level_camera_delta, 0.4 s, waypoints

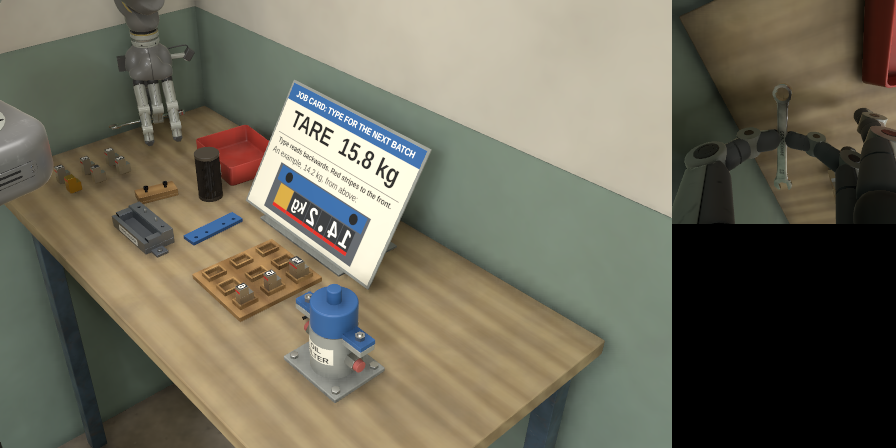R -410 763 1573, 0 100 0, 34 0 -94, 5, tips 0 -17 158, 30 99 175, 0 12 160, -30 96 176. Base. Camera 818, 0 56 83, 100 0 0

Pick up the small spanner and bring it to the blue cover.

R522456457500483500495t500505497i500496501m500493497r500499500 B500500500
